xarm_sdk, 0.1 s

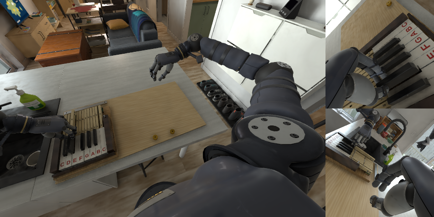R 520 -281 1132, 11 42 -90, 24 87 43, 14, tips 15 32 124, 24 61 125, 6 61 126, -10 40 66, -21 39 59. L 536 176 1001, 4 -6 -100, 19 98 -5, 7, tips 15 -35 124, 24 -57 126, 7 -58 126, -10 -43 56, -22 -42 51. Base. Camera 113 -42 1498, 51 -34 -79, -55 -83 0
right.set_servo_cartesian([519.7, -281.3, 1132.2, 154.4, 0.0, 164.7])
right.set_gripper_position(125)
right.move_thumb(15.2, 31.9, 124.2)
right.move_index(23.6, 60.8, 125.4)
right.move_middle(5.9, 61.3, 125.7)
right.move_ring(-10.1, 40.5, 65.6)
right.move_little(-21.1, 39.5, 59.0)
left.set_servo_cartesian([535.6, 175.8, 1001.1, -176.9, 2.7, 169.2])
left.set_gripper_position(63)
left.move_thumb(15.1, -35.4, 124.3)
left.move_index(24.1, -57.4, 125.6)
left.move_middle(6.8, -57.6, 125.6)
left.move_ring(-10.1, -43.1, 55.8)
left.move_little(-22.0, -41.9, 50.6)
base.move(0.0, 0.0, 0.0)

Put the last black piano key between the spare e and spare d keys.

right.set_servo_cartesian([519.5, -281.3, 1132.3, 154.4, 0.0, 164.7])
right.set_gripper_position(127)
right.move_thumb(15.2, 32.2, 124.9)
right.move_index(23.4, 60.4, 125.2)
right.move_middle(5.9, 61.4, 125.7)
right.move_little(-20.8, 39.5, 59.1)
left.set_servo_cartesian([535.7, 175.9, 999.7, -176.9, 2.7, 169.2])
left.set_gripper_position(0)
left.move_thumb(16.2, -50.7, 119.2)
left.move_index(22.2, -49.8, 122.5)
left.move_middle(5.6, -49.9, 122.5)
left.move_ring(-10.2, -43.3, 55.7)
left.move_little(-21.2, -41.0, 51.3)
